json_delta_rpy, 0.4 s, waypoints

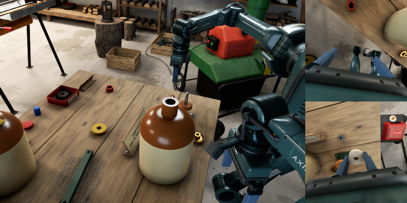R 408 -357 158, 1 -1 -100, -36 -93 0, 43. L 358 201 200, 0 0 -100, 0 -100 0, 110. Base. Camera 589 525 665, -8 -81 -58, -100 6 4

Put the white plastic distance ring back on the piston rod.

{"right": {"position": {"x": -29.8, "y": 102.5, "z": 15.8}, "rotation": {"roll": 0.1, "pitch": 0.1, "yaw": -9.3}, "grip": 0.35}, "left": {"position": {"x": 0.1, "y": 0.0, "z": 0.1}}}
